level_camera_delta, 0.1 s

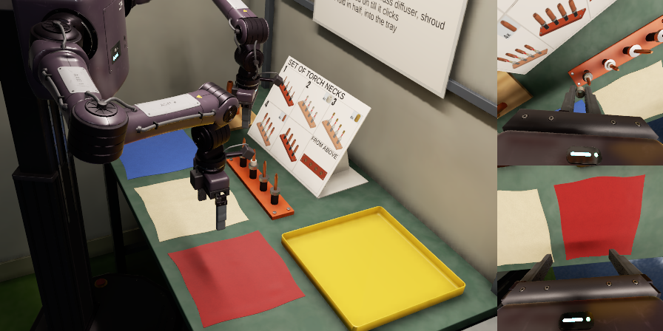R -61 809 1053, 0 100 0, 41 0 -91, 110. L 20 814 1496, -1 100 0, -18 0 -98, 17. Base. Camera 970, 2 54 84, 100 -3 0

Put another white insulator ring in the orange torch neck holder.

R500500500 L516501458500500500497 B500500500
